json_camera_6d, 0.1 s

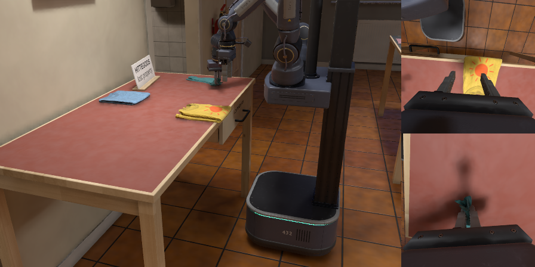R 91 -283 2041, -1 82 57, -98 10 -17, 7. L 114 -246 1626, 2 92 39, -34 37 -86, 60. Base. Camera 1364, -2 -92 -38
{"right": {"position": [0.091, -0.283, 2.041], "rotation": [0.197, 0.560, -0.805, -0.980, 0.100, -0.170], "gripper": 0.007}, "left": {"position": [0.114, -0.246, 1.626], "rotation": [0.941, 0.115, -0.319, -0.338, 0.374, -0.864], "gripper": 0.060}, "base": [0.000, 0.000, 0.000]}

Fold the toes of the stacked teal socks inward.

{"right": {"position": [0.089, -0.293, 2.046], "rotation": [0.216, 0.452, -0.866, -0.976, 0.104, -0.189], "gripper": 0.007}, "left": {"position": [0.114, -0.246, 1.626], "rotation": [0.941, 0.115, -0.319, -0.338, 0.373, -0.864], "gripper": 0.060}, "base": [0.000, 0.000, 0.000]}
